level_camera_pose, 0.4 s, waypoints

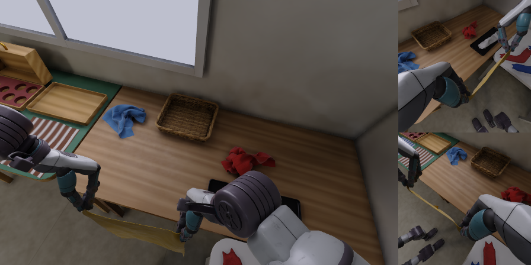R 0 551 78, -33 79 -52, -8 52 85, 0, tips 20 51 153, 30 64 155, 6 59 154. L -267 549 145, 3 80 -60, -59 -47 -65, 0, tips 19 -51 153, 31 -64 155, 5 -61 153. Base. Camera 777, 6 81 58, 100 -7 0
R500638270467579448492552585000t500500500i500500500m500500500 L433637286503580440441453435000t500500500i500500500m500500500 B500500500

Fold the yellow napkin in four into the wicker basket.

R500638270467579449492552585000t503515494i499487495m501496498 L433637286503580440441453434000t504485494i498514495m500502499
